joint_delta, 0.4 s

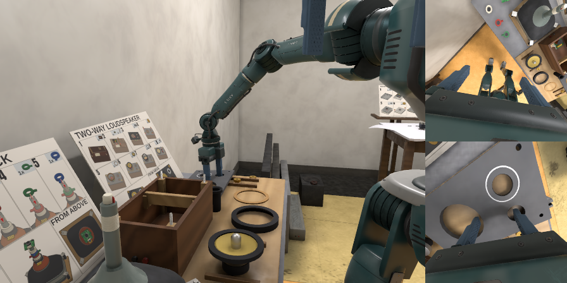R joints 71 87 -124 68 -63 46 -158, 231 -650 34, -6 4 -100, -80 -60 2, 72. L joints 111 34 -84 104 -68 103 -107, 401 113 444, 0 0 -100, 0 -100 0, 110. Torso joints 486. Base. Camera 630 328 417, -36 -90 -23, -93 38 -1

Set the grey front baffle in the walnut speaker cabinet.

R489490496491515489493500 B500500500
